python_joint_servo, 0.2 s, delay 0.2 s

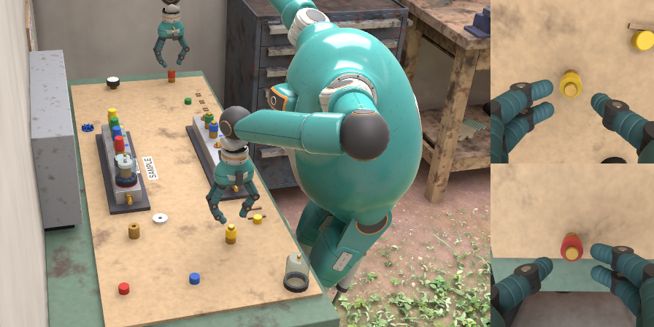R joints 117 95 -123 81 114 -70 -14, 453 -549 86, 0 0 -100, 97 25 0, 35, tips 0 -27 145, 12 25 147, -12 25 146. L joints 87 108 -77 136 -81 75 -120, 315 353 89, 0 0 -100, -97 -23 0, 34, tips 0 26 146, 12 -26 147, -12 -25 146. Torso joints 457. Base. Camera 444 1580 973, -11 -85 -52, -99 10 5
right.servo_j([2.048, 1.657, -2.139, 1.413, 1.986, -1.227, -0.252])
right.gripper.move(0.035)
right.move_thumb(0.000, -0.027, 0.145)
right.move_index(0.012, 0.025, 0.147)
right.move_middle(-0.012, 0.025, 0.146)
left.servo_j([1.518, 1.893, -1.342, 2.369, -1.416, 1.302, -2.089])
left.gripper.move(0.034)
left.move_thumb(0.000, 0.026, 0.146)
left.move_index(0.012, -0.026, 0.147)
left.move_middle(-0.012, -0.025, 0.146)
torso.move(0.457)
base.move(0.000, 0.000, 0.000)

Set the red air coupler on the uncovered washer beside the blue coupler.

right.servo_j([2.043, 1.656, -2.139, 1.413, 1.987, -1.221, -0.252])
right.move_thumb(0.000, -0.028, 0.145)
left.servo_j([1.510, 1.898, -1.346, 2.367, -1.426, 1.296, -2.093])
left.move_index(0.012, -0.025, 0.147)
left.move_middle(-0.012, -0.024, 0.146)
